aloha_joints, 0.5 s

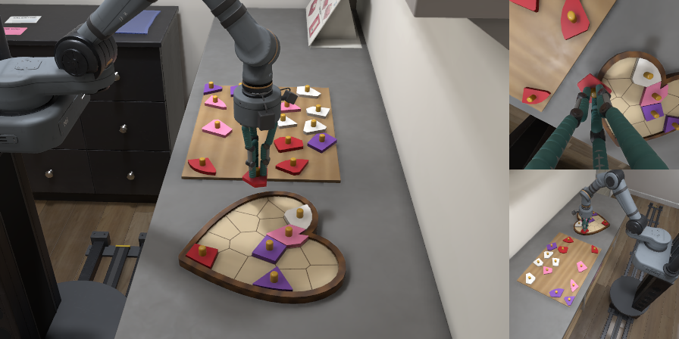R joints -8 17 38 104 -11 46 77, 585 -33 883, -1 1 -100, 99 -16 -1, 14. Torso joints 756. Base. Camera 651 -1121 1622, -5 83 -56, 100 6 0
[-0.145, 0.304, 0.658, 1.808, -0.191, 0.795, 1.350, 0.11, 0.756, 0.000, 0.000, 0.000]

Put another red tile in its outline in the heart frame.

[-0.088, 0.431, 0.808, 1.523, -0.246, 0.945, 1.957, 0.06, 0.756, 0.000, 0.000, 0.000]
